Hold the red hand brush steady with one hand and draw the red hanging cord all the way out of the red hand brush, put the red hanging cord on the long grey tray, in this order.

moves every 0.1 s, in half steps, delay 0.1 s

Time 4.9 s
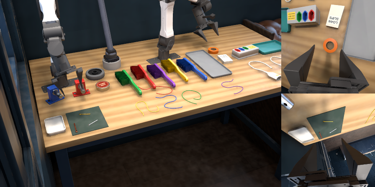C533 R425673519536585461588483544075 L602678671545585472412537470075

hold
R502494501 L499486497501506498500
R506484502502500501500 L500464493503514499500
R517474506505502503500 L498442482506530494500
R531466511507504504497 L492432464508550491496
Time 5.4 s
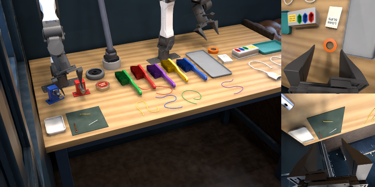C533 R426672519536585462588483544075 L601674670544585470411537475075

R545472522508504505500 L480446439509568489500
R555482536512504508497 L470468421510578488497
R564490544512504510500 L464486412510582488500
R569492548512506510500 L464490412510582485500
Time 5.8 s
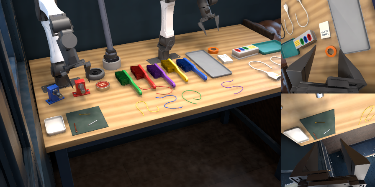C533 R435668525532589467589483542069 L597666658534585459412544519068

R571494549508506510500 L465488415508580484500
R571496551505506510495 L462488415508580481496
R569500555504506512500 L458490418506580480500
R568504556502506511500 L456492421503582478500
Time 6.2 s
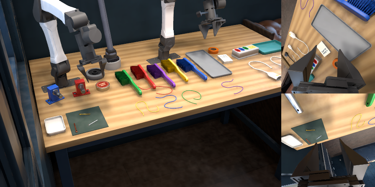C533 R449667534526592470592487538064 L590666642516585450440549564064

R568506556500506512500 L456492428501582479500
R568506556500506512496 L455492430500580478495
R568506556496504509500 L457492431499580480500
R567510558495504508500 L459496430497582479500
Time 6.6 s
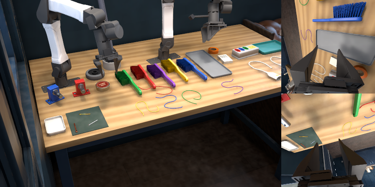C533 R463668546519593470594492535060 L581666628498585447488552584059

R566514560493504507500 L458498432496580481500
R565516562493504507496 L453504433494580484496
R564516563491502506500 L450508434493580486500
R558518564488502504500 L451510437492580487500
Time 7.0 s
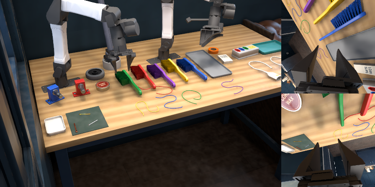C533 R476671557515593465594497533056 L573667615481585450540553575055

R557520566487502501500 L451510437490582486500
R557522566487500501496 L451512437487582487495
R558524564487500498500 L451514437487582487500
R556528565487500498500 L449514438486580488500
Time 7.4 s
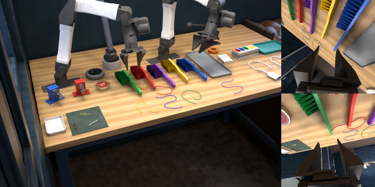C533 R488674570515590458594499533052 L563669603464584459578551537050

R554528564487500498500 L448514437485580490500
R555528562488500497496 L448516440484580492496
R544528553489500498500 L447518442483580494500
R534528544491500499500 L443518444481580497500
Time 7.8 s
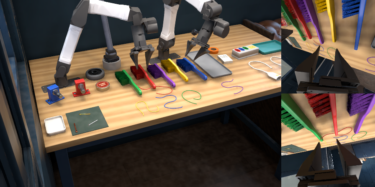C533 R498679582518586452594499533048 L554673591452584473588546486046

R524528530 L439520443481580497500
R516524520 L436522444481580500496
R511516512 L436522448483578501500
R507510507497500501500 L441522452484572499500
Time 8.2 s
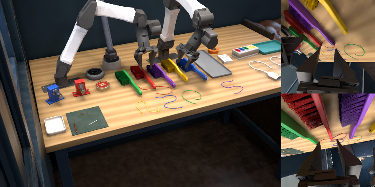C533 R502684587518584450594500533048 L542677580444582490567538437042

L451518461487560498500
L465514473491544499500
L481510485496526499500
L492506495
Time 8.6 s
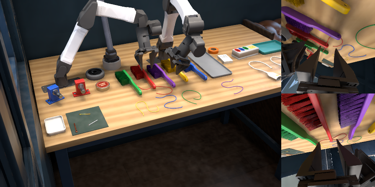C533 R502684588518584449594499534048 L534680573443582503540531414042

L497504501501506498500
hold
R503506502497500501496 L500504500503504499497
R505516496499498502500 L491508499503502499497
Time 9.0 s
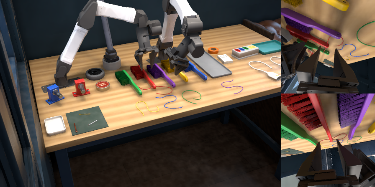C533 R502684588518584449594500534047 L533680573443582503538530413042

R510534485501496503494 L479512496503502499500
R509556482501494503500 L464522493503502502500
R503570481501496506496 L449530493504500505500
R501570484 L447532494
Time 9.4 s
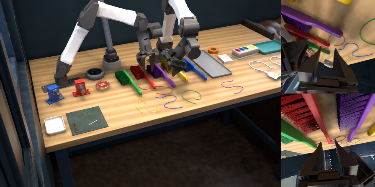C533 R504689586520584450593499536034 L529682571443582504537530412039

R500564488 L454528494504498505500
R499548494 L469520496
R498532496
hold
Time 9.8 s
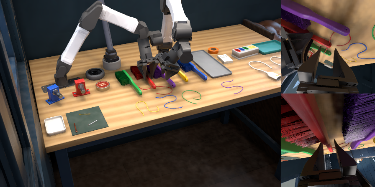C533 R505697584520584450593500536034 L522685570441581504537531413039

R497518498501498503466
hold
hold
hold
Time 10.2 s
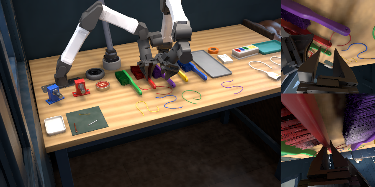C533 R505698584520584450593500537012 L522685570441581504537532413039

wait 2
L484524499502500504494
L477542499502500504489
L473554501
L475556502
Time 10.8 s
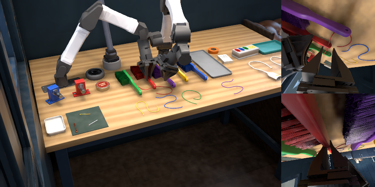C533 R505698584520584450593500537012 L520688570441581504537532413028

L479552503
L483548503503500502495
L486544503
L488538504
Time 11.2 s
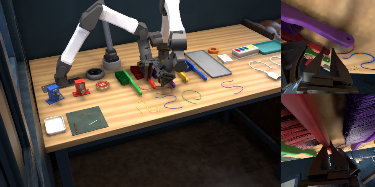C533 R505698584520584450593500537012 L518697570441581504537532413023

L491526503
L490526505503500502477
hold
hold
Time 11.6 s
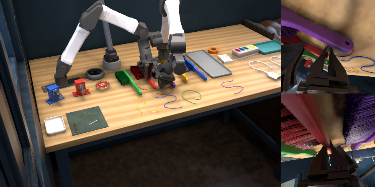C533 R505698584520584450593500537012 L517700569441581504537531412002

L491518511
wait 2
L498502511
L506484513
L513460516
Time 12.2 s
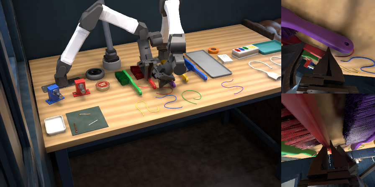C533 R505698584520584450593500537012 L518699570441581504537532413000

L522442507
L523436501
L518442498
L511460498
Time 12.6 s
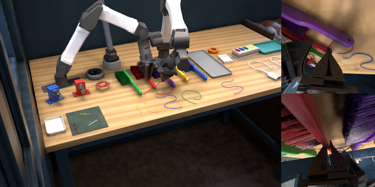C533 R505698584520584450593500537012 L521692573441580507537535414000

hold
hold
hold
L514480500493490500500
L527472503490480501500
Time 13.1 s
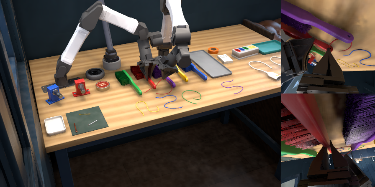C533 R505698584520584450593500537012 L521689573440580507537535414000

L541464510487466501500
L550460516487454501500
L558458521486446500500
L562456526486442500500
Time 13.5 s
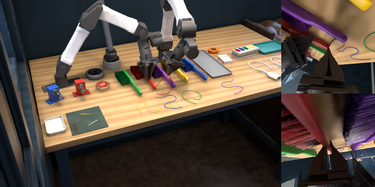C533 R505698584520584450593500537012 L529684574441580490553529421000

L562458536484442499500
L563458546484440499500
L562456562482440498500
L563452575482438498500
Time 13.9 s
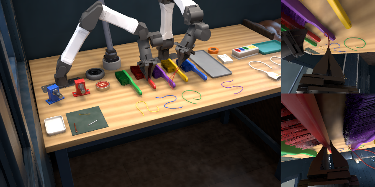C533 R505698584520584450593500537012 L542676581453579461581521445000

L557454585483438496500
L552460589484442495500
L549464594486442496500
L550468599488442497500
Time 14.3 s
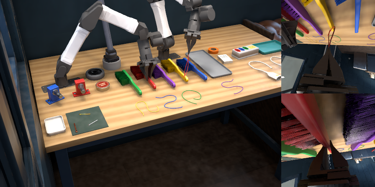C533 R505698584520584450593500537012 L555667596479575437598511481000

L549474601488442497500
L549482604489444495500
L548486603490446493500
L547490600489446491500
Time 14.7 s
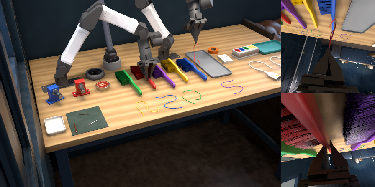C533 R505698584520584450593500537012 L568661616512569429598505521000

L542490589489452491500
L536492576491458492500
L526494555493470496500
L518496538495478497500
